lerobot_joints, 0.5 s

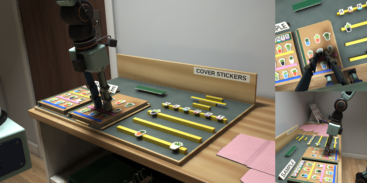R joints -36 27 -16 127 16 16 2, 437 150 56, 20 3 -98, 10 -99 -1, 33. Torso joints 345. Camera -84 -603 400, 63 71 -33, 73 -68 -6
{"j1.pos": -36.3, "j2.pos": 27.4, "j3.pos": -16.0, "j4.pos": 126.9, "j5.pos": 15.6, "j6.pos": 15.7, "j7.pos": 2.1, "grip.pos": 24, "t1.pos": 345.1}

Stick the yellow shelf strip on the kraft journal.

{"j1.pos": -35.5, "j2.pos": 26.3, "j3.pos": -16.8, "j4.pos": 125.6, "j5.pos": 14.7, "j6.pos": 18.3, "j7.pos": 1.6, "grip.pos": 38, "t1.pos": 344.9}
